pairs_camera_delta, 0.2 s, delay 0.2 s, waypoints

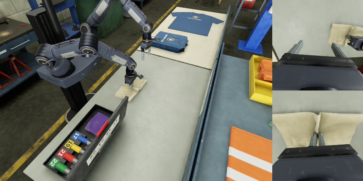R -37 -28 1184, 1 69 73, -45 65 -61, 7. L 79 -279 1217, -1 77 63, -49 55 -68, 101. Base. Camera 855, -1 -69 -73

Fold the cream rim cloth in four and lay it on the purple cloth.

R: position x=-1 y=-13 z=-14 rotation rx=-0.1 ry=-0.2 rz=+0.3 grip=-3 | L: position x=+0 y=+0 z=+0 rotation rx=+0.0 ry=+0.1 rz=-0.2 | base forward=+0 left=+0 turn_left=+0.0
